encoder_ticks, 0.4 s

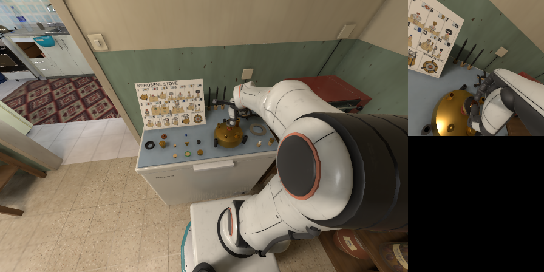R joints 11 -7 126 -20 28 12, 561 -94 162, 0 0 -100, 94 -34 0, 5, tips 24 46 155, 26 81 157, 9 64 91, -14 60 81, -31 59 74. Torso joints 495. Base. Head -8 50. Camera 17 145 708, 64 -9 -77, -14 -99 0
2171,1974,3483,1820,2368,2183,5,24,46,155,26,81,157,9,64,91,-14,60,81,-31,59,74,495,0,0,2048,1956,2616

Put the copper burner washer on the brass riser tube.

2169,1976,3485,1817,2364,2190,0,25,51,153,26,79,156,9,63,93,-14,60,83,-30,58,74,495,0,0,2048,1956,2616
